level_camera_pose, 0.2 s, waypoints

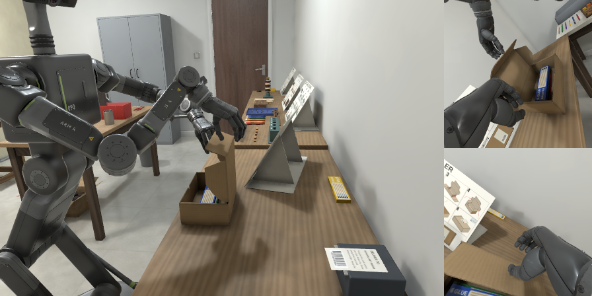R 14 271 944, 11 99 10, 97 -8 -25, 40, tips 14 19 125, 21 74 126, 4 74 125, -12 75 121, -28 77 109. L -74 383 1145, 23 94 -27, -39 34 85, 9, tips 15 -35 124, 21 -59 125, 4 -59 125, -13 -60 122, -27 -61 109. Base. Camera 535, -1 31 95, 100 4 0
R503568486511599510597492475040t500500500i500500500m500500500r500500500l500500500 L482596536523594473461534585009t500500500i500500500m500500500r500500500l500500500 B500500500

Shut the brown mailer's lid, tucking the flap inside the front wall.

R496579487503599511597500476038t501502499i500499499r500499500l500499500 L482596536523593473461534585009r500499500 B499500500
